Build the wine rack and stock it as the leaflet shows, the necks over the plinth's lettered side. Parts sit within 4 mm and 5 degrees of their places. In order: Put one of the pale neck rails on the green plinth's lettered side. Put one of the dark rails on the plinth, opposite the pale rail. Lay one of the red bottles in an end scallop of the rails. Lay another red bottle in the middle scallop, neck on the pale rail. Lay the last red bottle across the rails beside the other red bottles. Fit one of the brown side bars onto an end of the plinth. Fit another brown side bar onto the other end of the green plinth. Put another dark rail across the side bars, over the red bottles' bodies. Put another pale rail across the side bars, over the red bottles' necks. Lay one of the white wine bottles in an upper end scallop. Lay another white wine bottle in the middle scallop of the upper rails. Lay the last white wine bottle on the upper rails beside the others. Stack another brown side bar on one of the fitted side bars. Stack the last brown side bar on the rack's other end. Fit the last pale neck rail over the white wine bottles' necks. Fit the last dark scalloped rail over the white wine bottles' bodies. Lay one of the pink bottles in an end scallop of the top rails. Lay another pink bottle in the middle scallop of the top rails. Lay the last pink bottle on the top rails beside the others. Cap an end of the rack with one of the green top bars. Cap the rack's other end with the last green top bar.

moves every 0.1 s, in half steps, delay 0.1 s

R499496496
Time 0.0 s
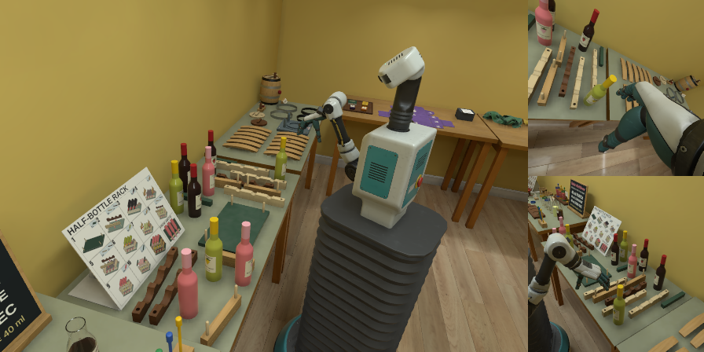C529 R569655630500600500425500566096t515488623i521606624m504606625r487607622l472604602e621671584

R499490496
R501476497e507480502
R501460497e508462499
R500444496e506448498
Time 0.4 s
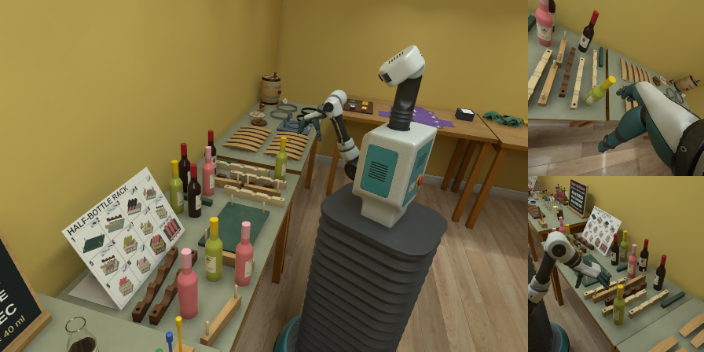C529 R569652630500600500425500566096t515488623i521606624m504606625r487607622l472604602e621670584

R500444496e502448499
R499448496e504452500
R499456498e506456498
R499460498e507458497
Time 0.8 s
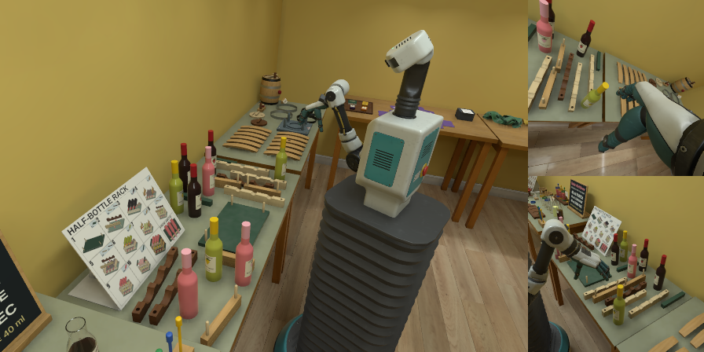C529 R569642630500600500425500566096t515488623i521606624m504606625r487607622l472604602e620659584

R499462496e509460496
R499472496e512468493
hold
hold
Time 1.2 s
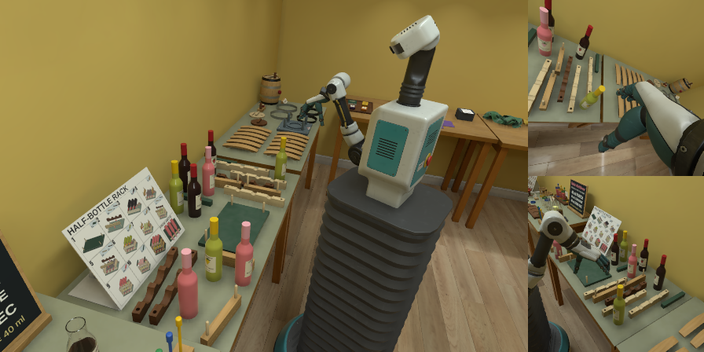C529 R569634630500600500425500566096t515488623i521606624m504606625r487607622l472604602e621650583

hold
hold
hold
hold
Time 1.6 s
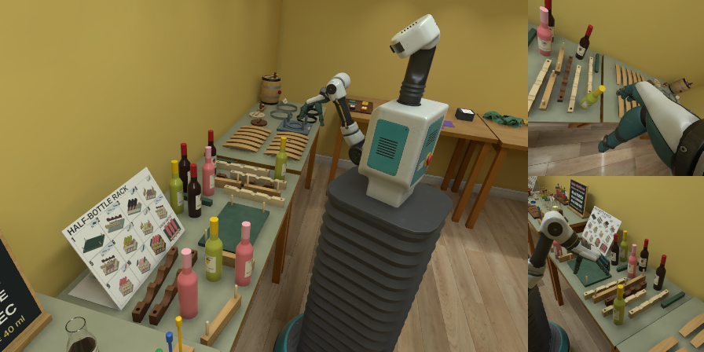C529 R569635630500600500425500566096t515488623i521606624m504606625r487607622l472604602e621650583

B499499505
B497498514
B495497524
B493496533
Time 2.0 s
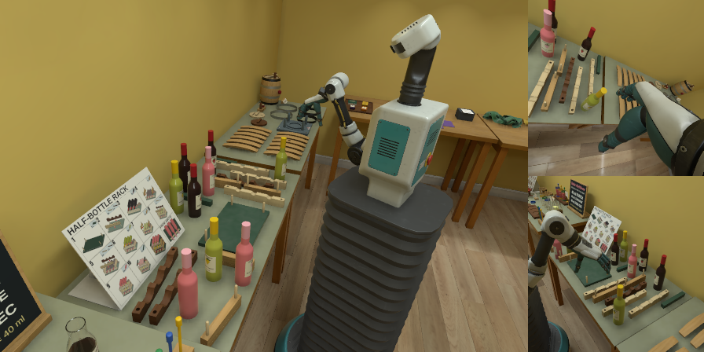C529 R566635628500600500423500564096t515488623i521606624m504606625r487607622l472604602e620650583

B491495542
B490494549
B489493557
B488492563
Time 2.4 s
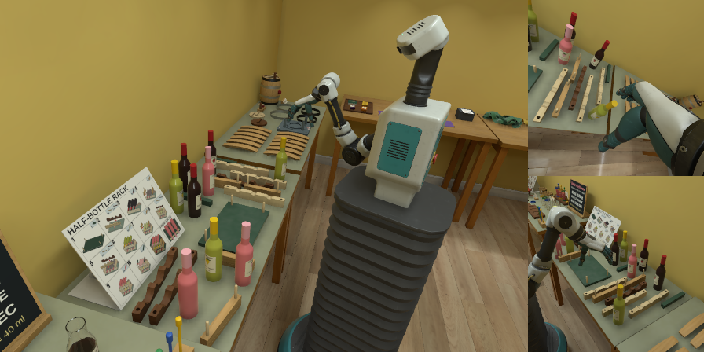C529 R554635621500600500415500553096t515488623i521606624m504606625r487607622l472604602e614650583

B486491569
B485490574
B484490579
B484490580
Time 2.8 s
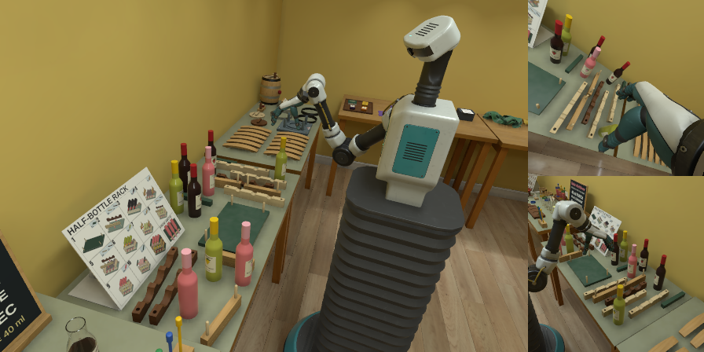C529 R535635605500600500406500534096t515488623i521606624m504606625r487607622l472604602e603650581

B483489583
B484489583
B484489582
B484489580
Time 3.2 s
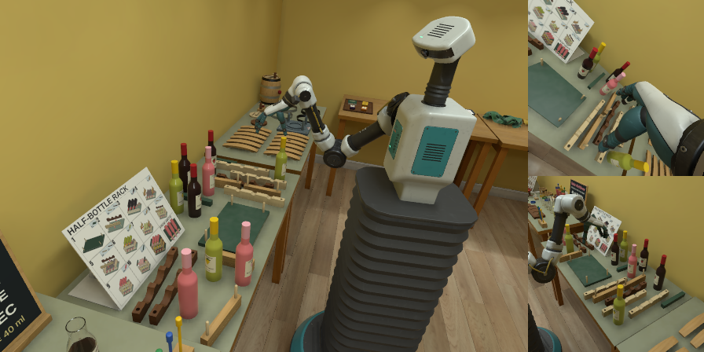C529 R519634582500600500401500510096t515488623i521606624m504606625r487607622l472604602e590650575

B484489578
B485490575
B486491569
B488492562
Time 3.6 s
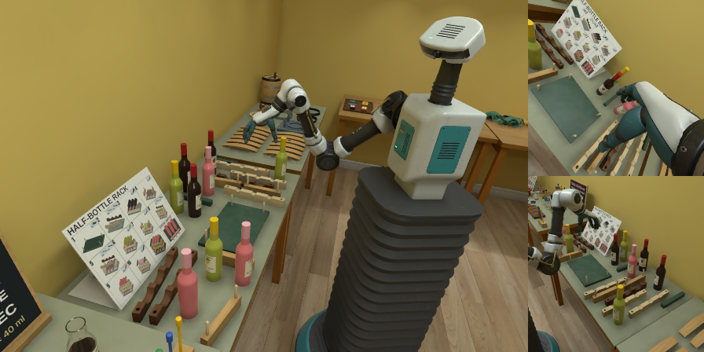C529 R509635559500600500401500487096t515488623i521606624m504606625r487607622l472604602e580650567

B489493556
B490494548
B492495541
B494496532
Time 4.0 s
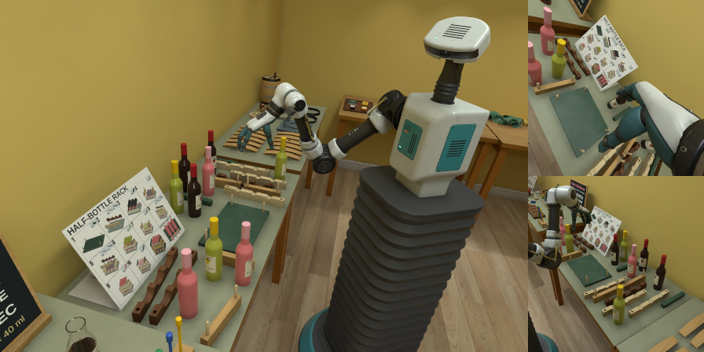C529 R506635541500600500404500472096t515488623i521606624m504606625r487607622l472604602e574650560

B495498523
B497499514
hold
hold
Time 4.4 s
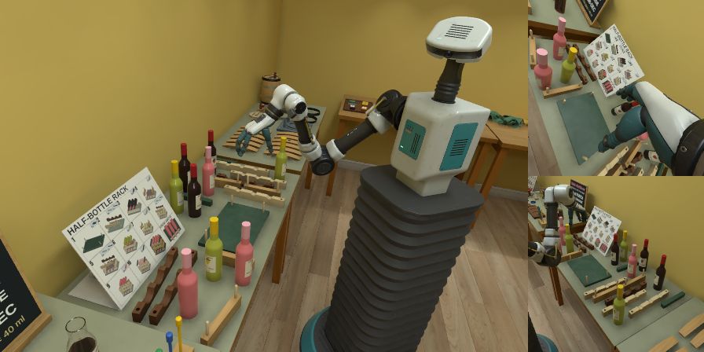C529 R505634533500600500406500466096t515488623i521606624m504606625r487607622l472604602e571650556

hold
hold
hold
hold
R501514525501516497500t500508501i500493501m500492500r500492500l500494503
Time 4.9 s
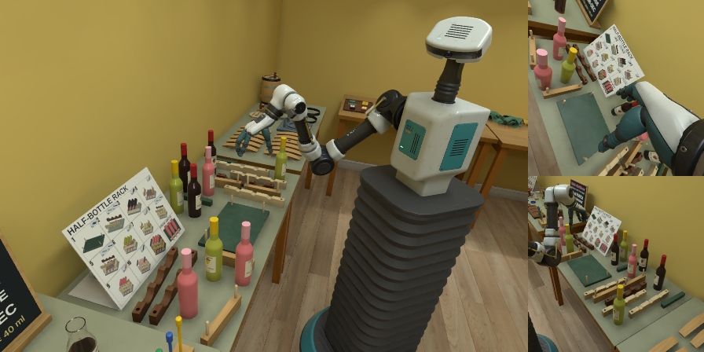C529 R505635533500600500406500466096t515488623i521606624m504606625r487607622l472604602e571650556

R497532553502530493500t500512501i500488501m500488500r500488500l500491505
R496542568503536492500t500513501i500486501m500488500r500488500
R497542570503538492500t500512500i500489500m500488500r500488500l501494503
R498540567503538492500t500512500i500489500m500488500r500488500l501491503
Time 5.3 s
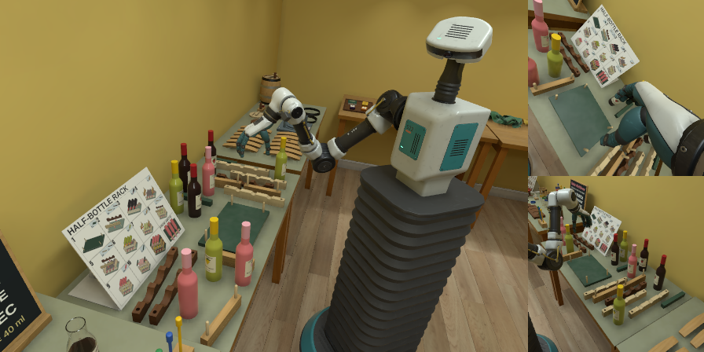C529 R504641543504600501402504483080t515499624i521594626m504595625r488596622l472597606e575651565

R497540565503538492500t500512500i500489500m500488500r500488500l501490502
R497540565504536494500t500512500i500489500m500488500r500488500l500489501
R498542567504536494500t500511500i500488500m500488500r500488500l500488500
R499544571504538494500t500509500i500495500m500495500r500495500l500489500
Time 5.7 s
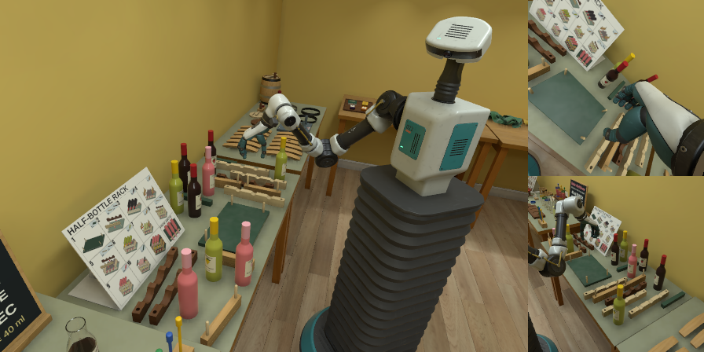C529 R503650557510599501401510510052t515513624i521580626m504581625r488581622l473585609e580651577

R499542571504538494500t500502500i500495500m500495500r500495500l500495500
R501542570502538495500t500502500m500497500l500497500
R503542569502538495500t500502499i500496499m500498499
R504544571502538495500t501510498i500493499m500497499
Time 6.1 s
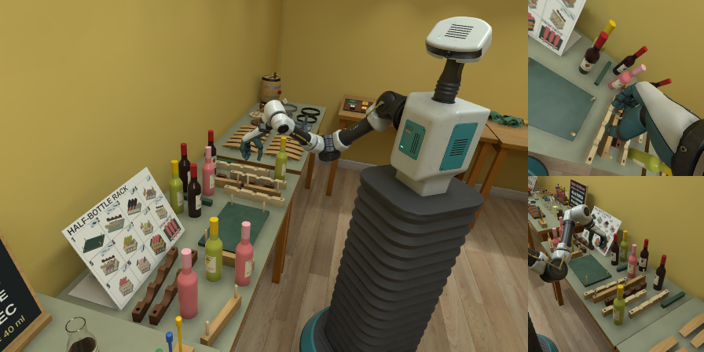C529 R503660573515599499408514537037t515520625i521572626m504573625r488573622l473575609e585648587

R506544571503538497500t500502500i500498500m500499500
R508544572503538497500t500506499i500497500m500498500
R508542572501538497500t499496501i500504501m500501501
R508542572501538497500i500503500
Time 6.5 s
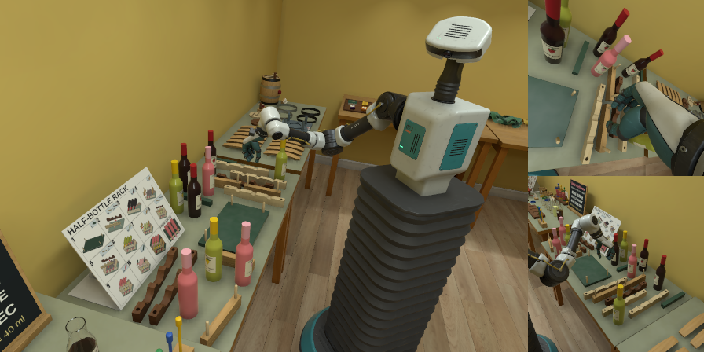C529 R504670589517598496423516562029t515526624i521568625m504571625r488572622l473574609e589645594

R510542571501538497500
R513542572502538499500
R515542572500538500500
R516540569501536502500
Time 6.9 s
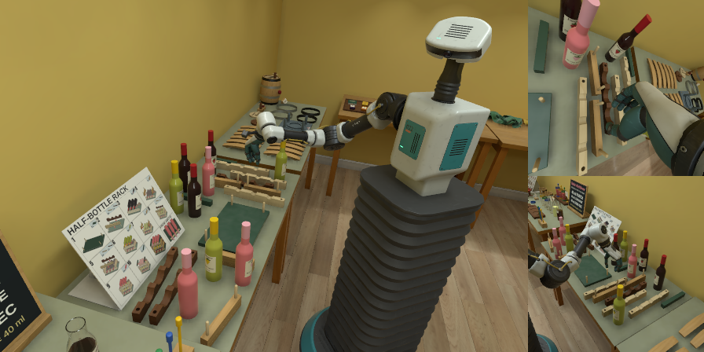C529 R506680604517598491444517581033t515523624i521571625m504571626r488572622l473574609e591642599

R520540567501538502500
R521540565501538502500
R519540561499538503500
R520540557500538504500
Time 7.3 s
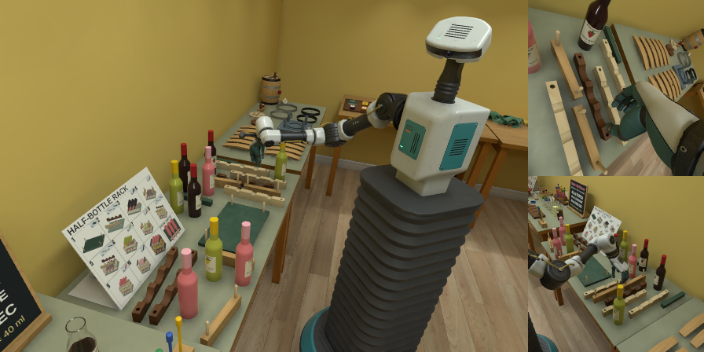C529 R509689619513598486468517593033t515523624i521571625m504571626r488572622l473574609e593640603

R520538552500538504500
R520538546498536505500
R516538537498536507500
R514538527498538507500
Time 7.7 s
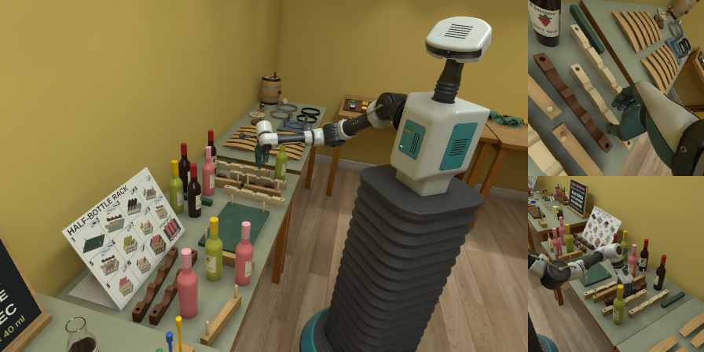C529 R512699631506598482495519598033t515523624i521571625m504571626r488572622l473574609e592640602

R509534513497534508500
R506520504498522505500
hold
hold
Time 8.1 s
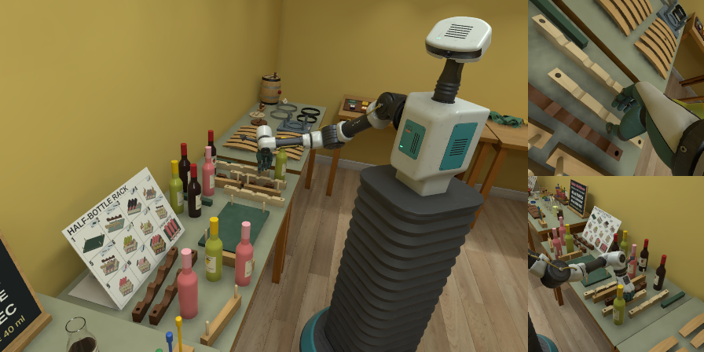C529 R514706635496598479516521596033t515523624i521571625m504571626r488572622l473574609e591642600

hold
R502496499
R502500499
R502524499
R503546497
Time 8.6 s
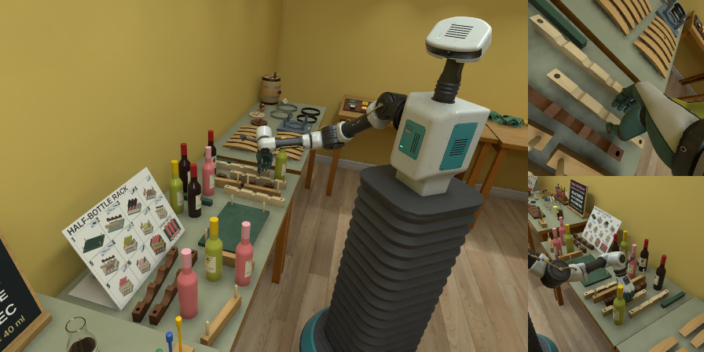C529 R514707635496598479517521596033t515523624i521571625m504571626r488572622l473574609e590642599

R503550497502500499500
R501538497
R501528497
R504518499
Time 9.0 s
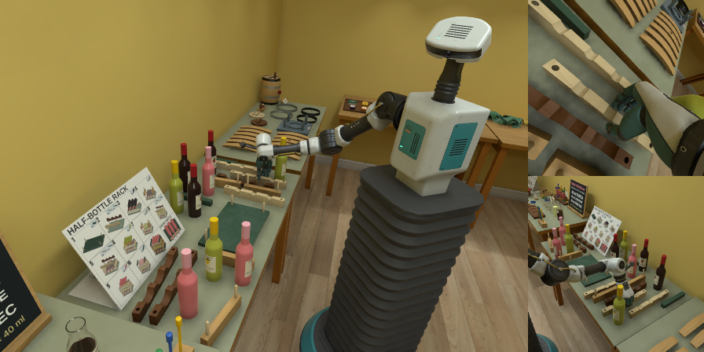C529 R514717635497598480517521596033t515523624i521571625m504571626r488572622l473574609e587646593

R504508499
hold
hold
hold
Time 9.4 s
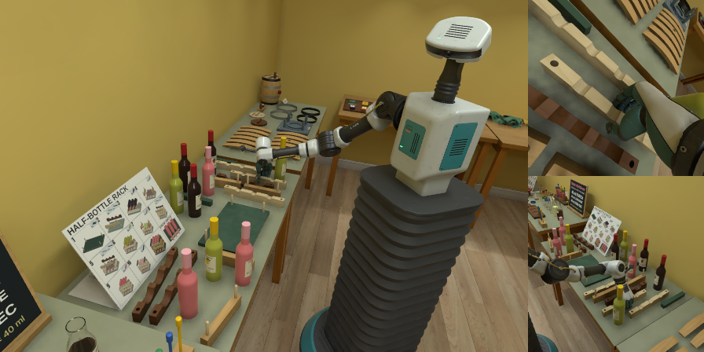C529 R514720635497598480517520596033t515523624i521571625m504571626r488572622l473574609e586646591

hold
hold
R503492497
R503490497
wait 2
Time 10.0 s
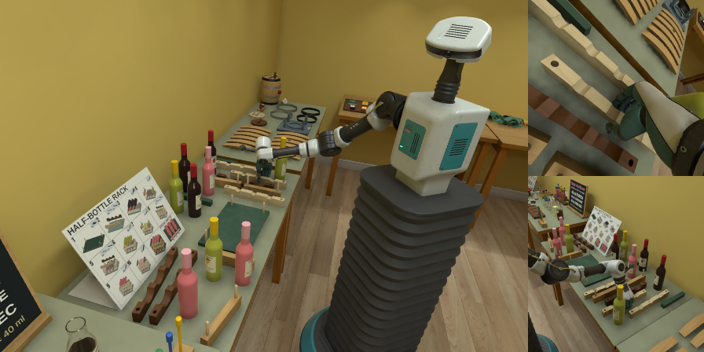C529 R514719635497598480517520596033t515523624i521571625m504571626r488572622l473574609e586646591

Rt500502500i500498500m500497500r500497500l500498500
Rt500505500i500496500m500494500r500495500l500495500
Ri500496500r500495500
Rt500504500i500496500m500494500r500495500l500495500
Rt500504500i500495500m500494500r500495500l500495500
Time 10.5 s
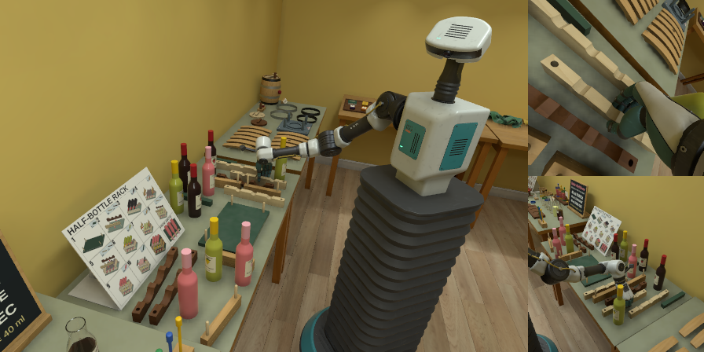C529 R514719635497598480517520596025t515527624i521568625m504566626r488567622l473570609e586646591

Rt500504500i500501500m500494500r500495500l500495500
Rt501506498i500498499m500498498r500495500l500495500
Rt502517495i500493498m500497498
Rt503526490i499487496m500494496
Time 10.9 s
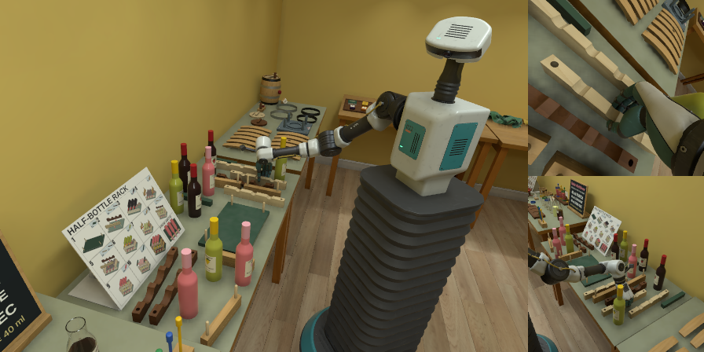C529 R514719635497598480517520596022t515528624i521566625m504564626r488561622l472563609e586646591

Rt502525491i499487496m500492497r500495498
Ri499486496m500491497l500499500
R504494499m501491497
R504490499i500486496
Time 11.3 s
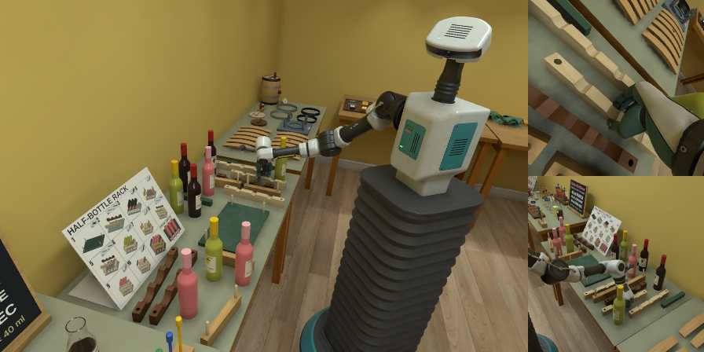C529 R514719635497598480517520596019t516531624i520565625m503563625r487561622l472562609e586646591

R502480499
R502470499
R501462497
R503456497
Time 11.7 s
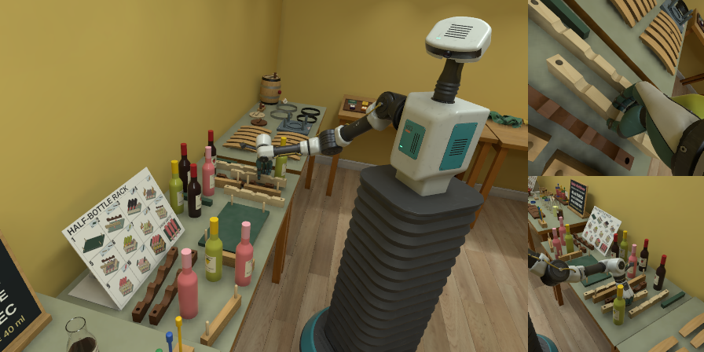C529 R514716635497598480517520596019t516531624i521566625m504563626r487560621l472562609e588646593

R501456497
R504462499t500524491r501497499
R504476499
hold
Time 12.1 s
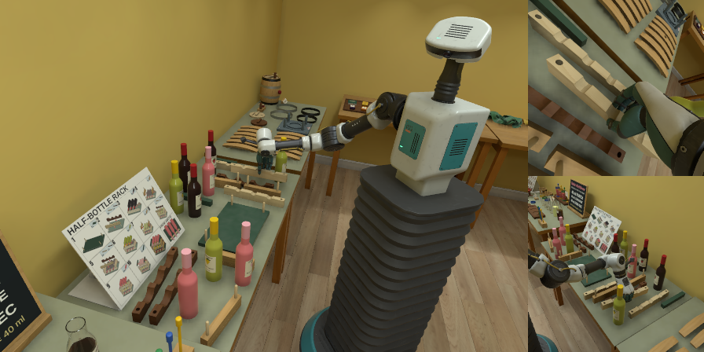C529 R514708635497598480517520596019t516531624i521566625m504563626r487560621l472562609e590643598

R501494497
Rt499524491
R501494497500498500500
R492472479503490501500
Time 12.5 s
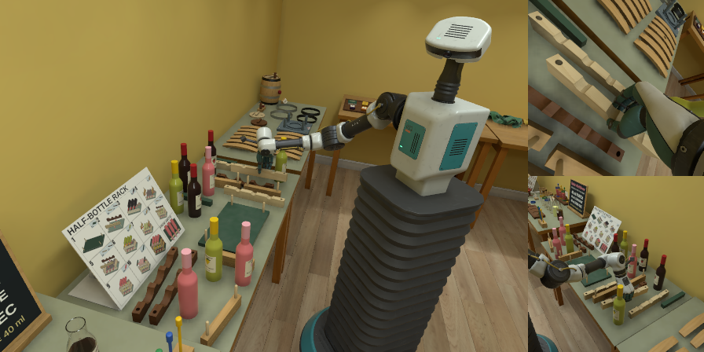C529 R514708635497598480517520596019t516531624i521566625m504563626r488560621l472562609e591643599

R478440455506478504500
R472422438508470505500
R474422426508466505500
R477434419506464504500
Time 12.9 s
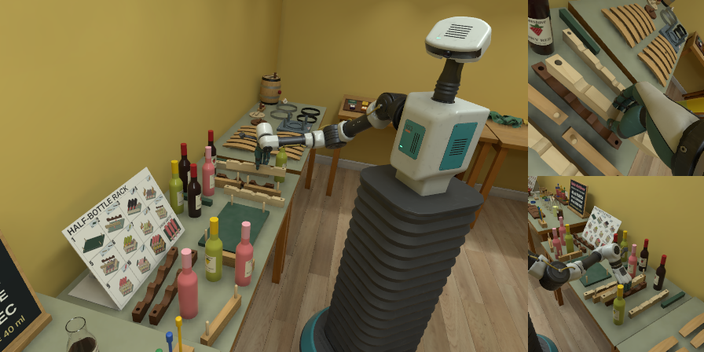C529 R510696625497599484500516599019t516531624i521566625m504563626r488560621l472562609e593642601

R482450415503464503500
R487470411501464502500t498523491
R489482406501462502500
R494490406501462502500
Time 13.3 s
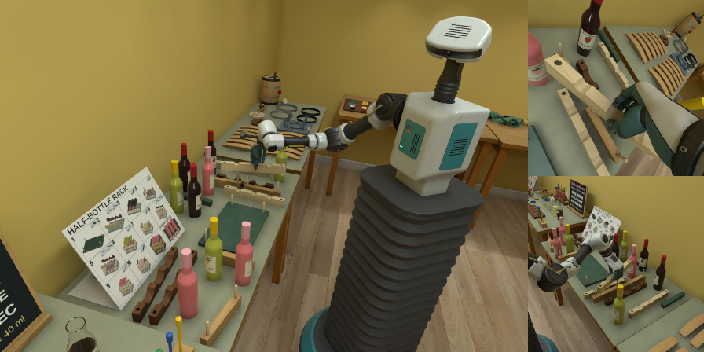C529 R506688607499599486474513596019t515531624i521565625m504563626r488560622l472562609e594645599

R497494403501462502500
R501500401498464501500
R502504400498464501500
R504506404498462501500
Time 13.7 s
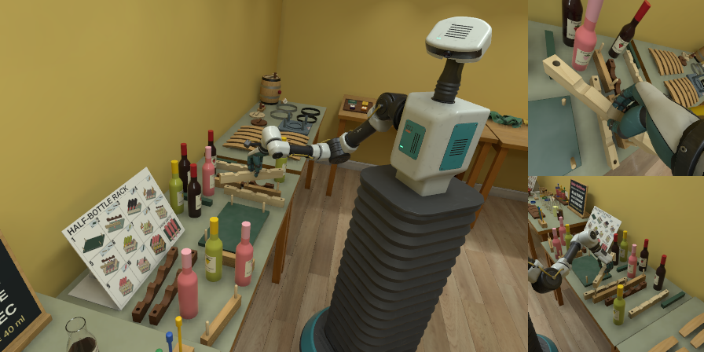C529 R506688587502599486448513585019t515530624i521565625m504563626r488561622l472562609e596653589

R505506402498462501500
R505506402500464500500
R506508404500464500500
R506510405498462501500
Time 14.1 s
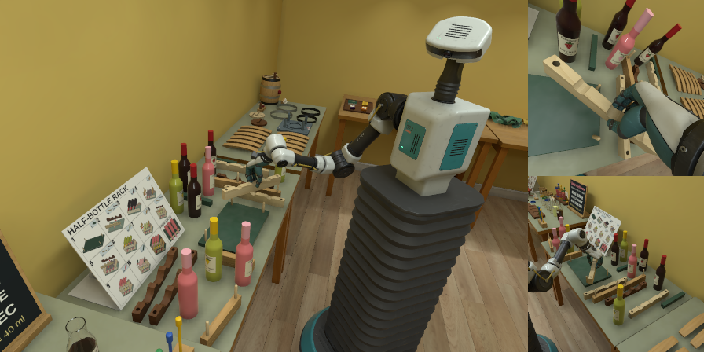C529 R507690566506599487427513568019t515530624i521565625m504563626r488561622l472562609e598662574

R507510407498462501500
R507510412500464500500
R507510418501464502500
R507512424501464502500
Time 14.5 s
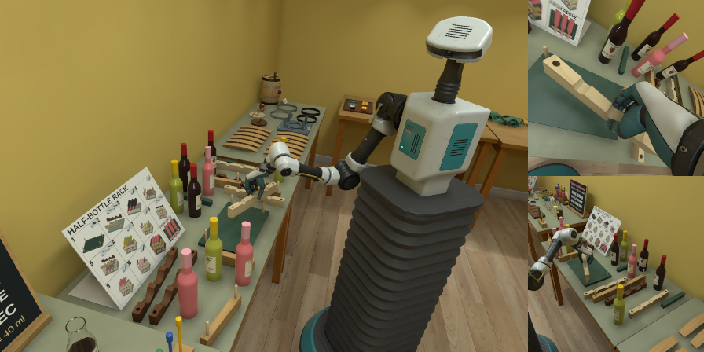C529 R508693547509599489412513545019t515530624i521565625m504563626r488561622l472562609e600667558

R508514433501464502500
R506516448503464501500
R505518464505464502500
R503512480503474501500
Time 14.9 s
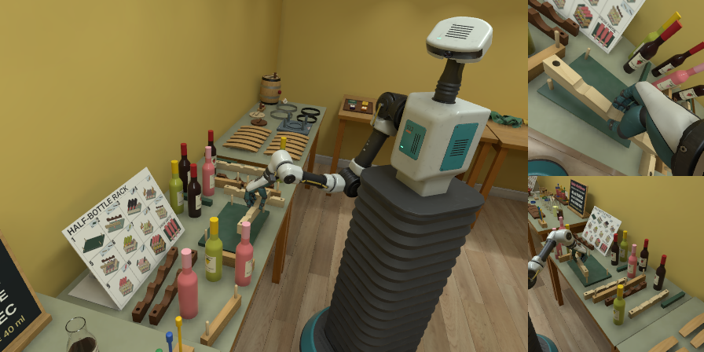C529 R509697535510599494403511520019t515530624i521565625m504563626r488561622l472562609e604668548

hold
hold
hold
R501500497503506501500
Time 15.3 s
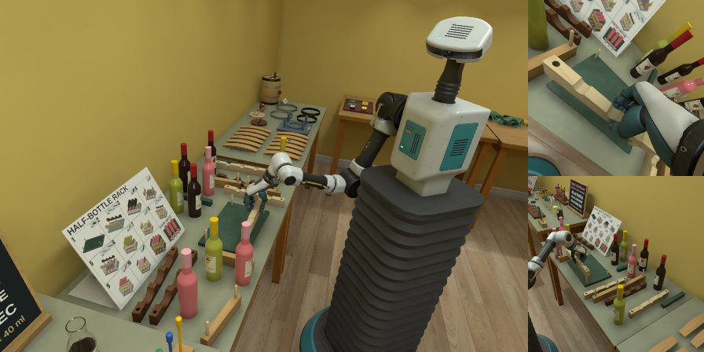C529 R509698533510599496401511512019t514530624i521565625m504563626r488561622l472562609e604669547

R499504498505510502500
R499502498505508502500
hold
R501496497
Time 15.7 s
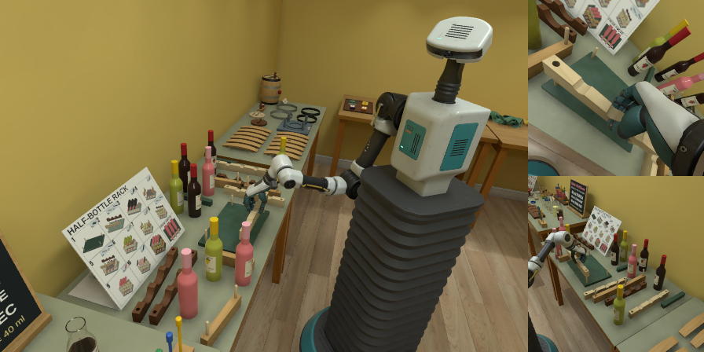C529 R509699533509600498402510517019t514530624i521565625m504563626r488561622l472562609e605669545

Rt500523492
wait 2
R502498499
R504500499
R504502499
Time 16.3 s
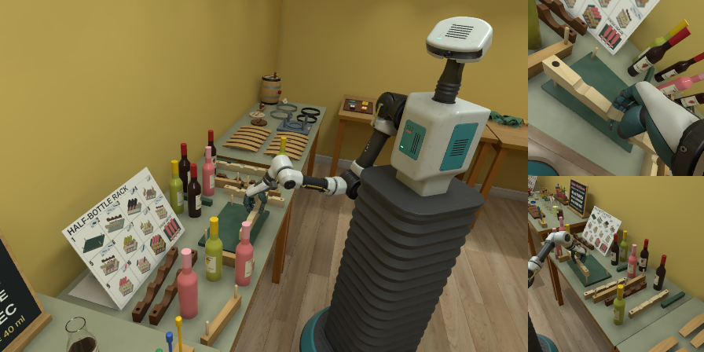C529 R509700533509600498402509517019t514530624i521565625m504563626r488561622l472562609e605669544

R501502497
R502504499
R502504499
R502506499
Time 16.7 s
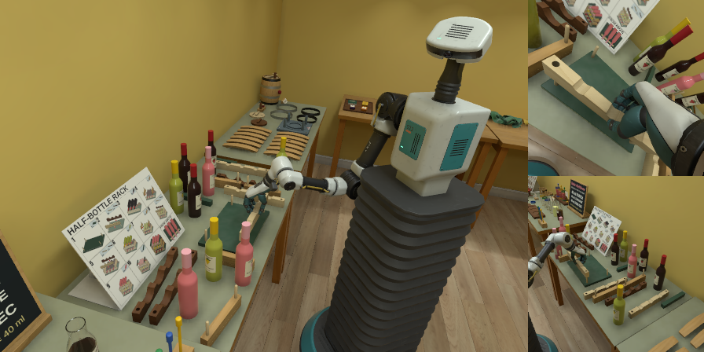C529 R509701533509600498402510517019t514530624i521565625m504563626r488561622l472562609e605669544

R501504497
R502502499
R502498499
hold
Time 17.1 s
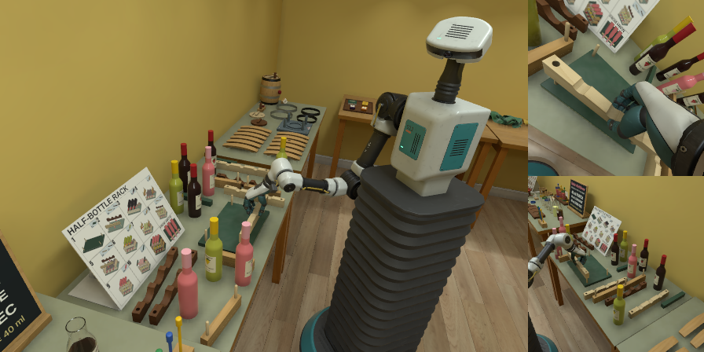C529 R509702533509600498402509517019t515530624i521565625m504563626r488561622l472562609e606669544

hold
R502506499
R502516499
R501526497
R501528497
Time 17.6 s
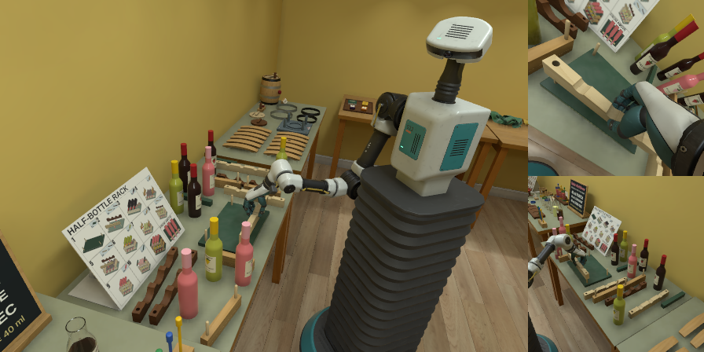C529 R509704533509600498402509517019t515530624i521565625m504563626r488561622l472562609e606669545

R502530499
R502526499
R502520499500500500500
R502514499
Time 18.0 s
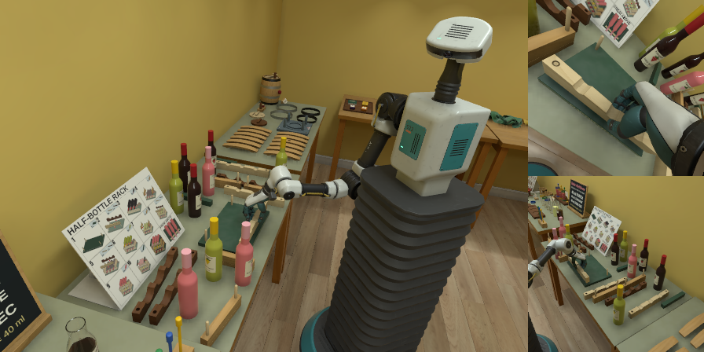C529 R509711533509600498402510517019t514530624i521565625m504563626r488561622l472562609e607669545

R502508499
R502502499
R502500499
hold
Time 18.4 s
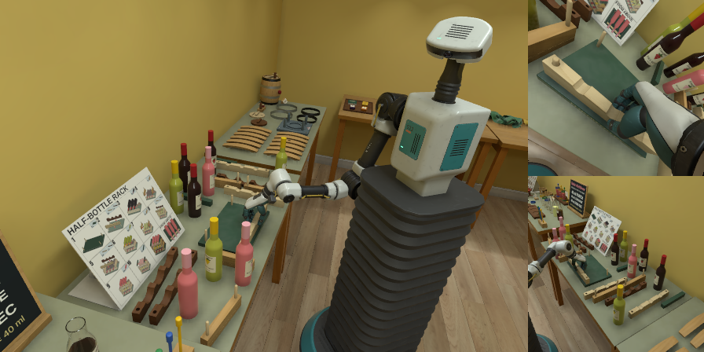C529 R509714533510600498402510517019t514530624i521565625m504563626r488561622l472562609e607669545

hold
Rt500512497i500493498m500496498r500498499
Rt500499500i500499500m500499500r500499500
Rt500498500i500502500m500502500r500502500l500502500
Rt500496500i500504500m500504500r500505500l500505500
Rt500495500i500507500m500508500r500508500l500509500
R501498497t500495500r500509500l500509500
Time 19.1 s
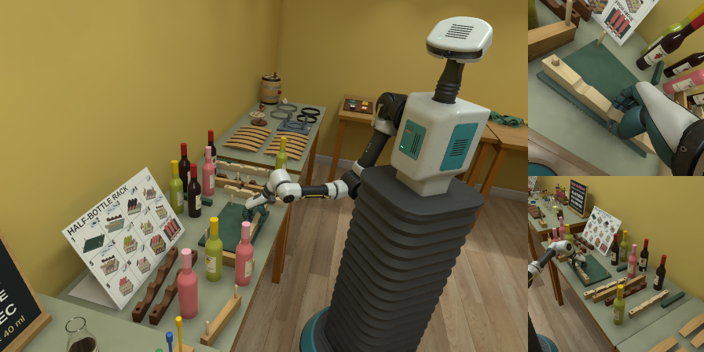C529 R509714533510600498402510517026t515526624i521568625m504566626r488564622l472565609e607669545

Ri500502500m500504500l500507500
Rt500499500i500499500r500503500
R502480499
R502454499
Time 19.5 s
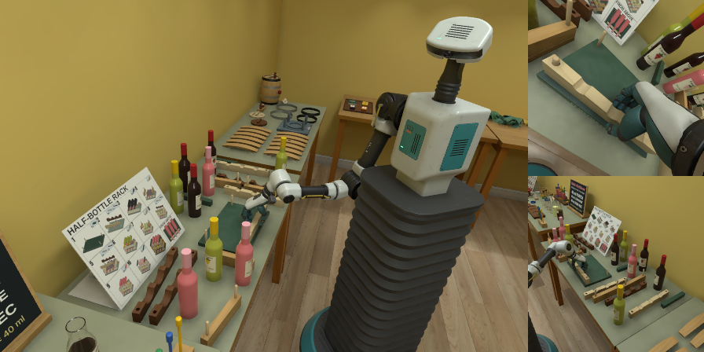C529 R509714533510600498402510517034t515523624i521571625m504572626r488571622l472573609e607669545

R500440500500504500500
R501444502500510500500
R499456515499520498500
R498470533499530496500
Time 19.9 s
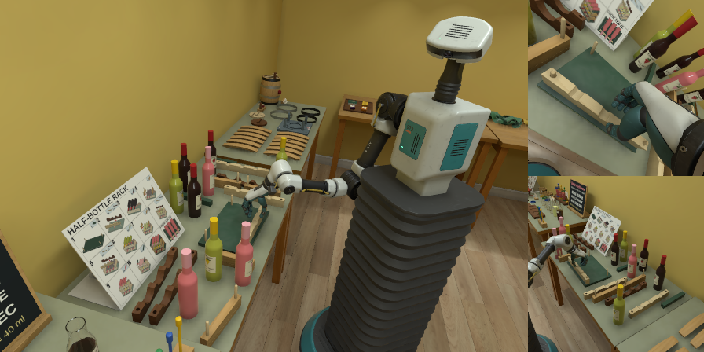C529 R509704534509600497403510522033t515523624i521571625m504572626r488571622l472573609e606669544

R496478551499536496500
R494480567500536496500
R493480578500536496500
R493482586500538496500
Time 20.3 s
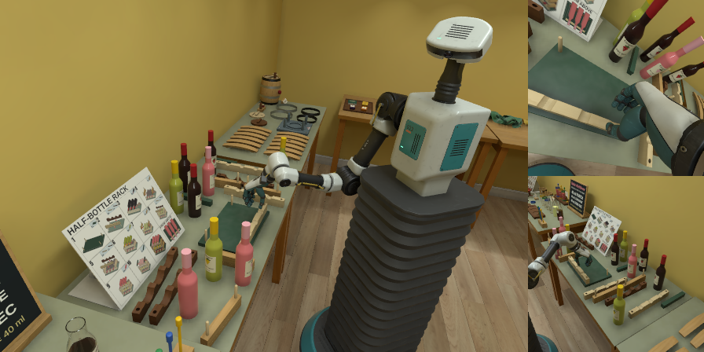C529 R508699546511599494412513546033t515523624i521571625m504572626r488571622l472573609e602668550

R493482593503538497500
R494480595503536497500
R494480595503536497500
R495482598503536497500
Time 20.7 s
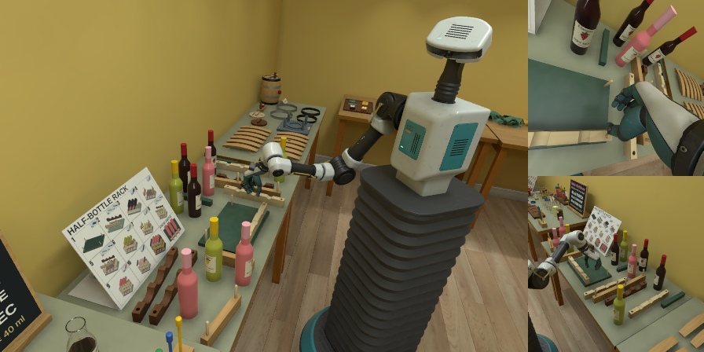C529 R506696566512599491428515568033t515523624i521571625m504572626r488571622l472573609e597664564

R497484598504536499500
R497484598504536499500
R497484598501536497500
R497486598501538497500
